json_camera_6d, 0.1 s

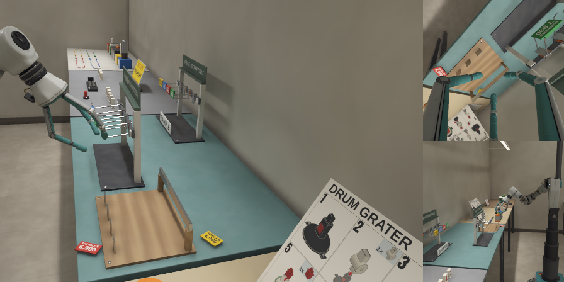R -316 -7 945, 49 70 51, 66 -69 31, 61, tips 0 -37 199, 32 18 199, -32 19 199. Base. Camera 589, 9 -93 -37
{"arm": {"position": [-0.316, -0.007, 0.945], "rotation": [-0.567, -0.186, 0.802, 0.659, -0.687, 0.307], "gripper": 0.061, "thumb": [0.000, -0.037, 0.199], "index": [0.032, 0.018, 0.199], "middle": [-0.032, 0.019, 0.199]}, "base": [0.000, 0.000, 0.000]}

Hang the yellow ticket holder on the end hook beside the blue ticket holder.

{"arm": {"position": [-0.262, 0.043, 0.906], "rotation": [-0.618, -0.218, 0.756, 0.723, -0.534, 0.437], "gripper": 0.061, "thumb": [0.000, -0.036, 0.199], "index": [0.031, 0.018, 0.199], "middle": [-0.031, 0.018, 0.199]}, "base": [0.000, 0.000, 0.000]}
